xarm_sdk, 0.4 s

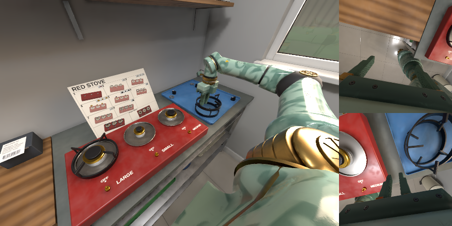R 408 -545 156, 0 1 -100, -8 -100 -1, 20. L 357 354 283, 0 0 -100, 0 -100 0, 110. Base. Head -41 40. Camera 132 -55 519, 58 -50 -64, -65 -76 0
right.set_servo_cartesian([408.2, -545.3, 156.2, -179.2, -0.1, -4.7])
right.set_gripper_position(151)
left.set_servo_cartesian([357.1, 354.1, 283.3, 179.9, 0.0, 0.0])
left.set_gripper_position(850)
base.move(0.0, 0.0, 0.0)
head.move(-40.6, 39.9)

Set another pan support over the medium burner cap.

right.set_servo_cartesian([396.6, -643.2, 155.2, -179.8, -0.4, -12.2])
